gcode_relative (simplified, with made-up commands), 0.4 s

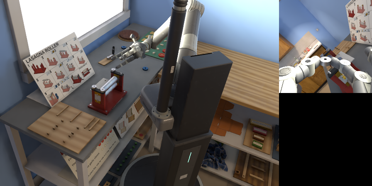R 438 160 1075, -45 89 0, 61 31 -73, 19, tips 0 -23 175, 30 94 176, 0 19 178, -30 95 176. Base. Camera -829 659 1870, 71 -35 -62, -39 -92 8

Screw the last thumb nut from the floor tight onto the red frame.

G91 G1 X-22.0 Y6.7 Z-6.7 A12.0 B-22.9 C-11.2 S3.9
